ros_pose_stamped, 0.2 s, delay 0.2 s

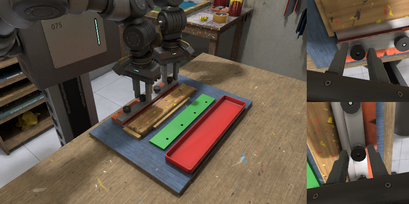R 405 60 64, 0 0 -100, -97 -24 0, 34. L 383 208 64, -1 0 -100, -29 -96 0, 34. Camera 904 -339 507, -60 54 -59, 67 74 -2
right_pose: {position: {x: 0.4046, y: 0.0596, z: 0.0643}, orientation: {x: -0.787, y: 0.617, z: 0.000, w: 0.001}}
right_gripper: {position: 0.0340}
left_pose: {position: {x: 0.3829, y: 0.2075, z: 0.0639}, orientation: {x: 0.989, y: -0.145, z: -0.003, w: 0.000}}
left_gripper: {position: 0.0341}

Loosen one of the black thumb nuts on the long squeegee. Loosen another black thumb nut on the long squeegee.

right_pose: {position: {x: 0.4040, y: 0.0596, z: 0.0644}, orientation: {x: -0.494, y: 0.870, z: 0.001, w: -0.003}}
right_gripper: {position: 0.0000}
left_pose: {position: {x: 0.3822, y: 0.2073, z: 0.0636}, orientation: {x: 0.859, y: -0.512, z: -0.003, w: -0.001}}
left_gripper: {position: 0.0001}
